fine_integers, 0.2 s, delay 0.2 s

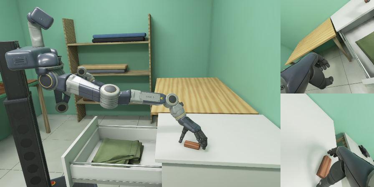R 672 -551 220, -9 -12 -99, 64 -77 4, 96, tips 15 -13 123, 21 106 124, 4 106 125, -13 107 122, -28 101 104. L 382 174 303, 5 -1 -100, -97 25 -5, 31, tips 15 -24 124, 21 -70 125, 4 -70 125, -13 -71 122, -28 -73 109. Base. Camera 132 -1206 747, 37 88 -30, 92 -39 -4
67220,-55098,22006,28745,10317,-1885,9600,1480,-1257,12285,2126,10566,12424,406,10588,12519,-1263,10705,12157,-2766,10150,10379,38217,17396,30253,-19004,24580,-636,3113,1505,-2374,12430,2092,-6982,12536,363,-6992,12511,-1264,-7071,12163,-2770,-7257,10911,0,0,0

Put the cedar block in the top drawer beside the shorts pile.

67274,-55117,21765,28726,10260,-1889,9600,1482,-1267,12310,2121,10589,12436,410,10605,12517,-1257,10666,12206,-2822,10407,10221,38205,17405,30251,-19005,24581,-639,3105,1505,-2365,12429,2094,-6976,12538,442,-7055,12544,-1262,-7107,12159,-2739,-7294,10906,-5,1,4
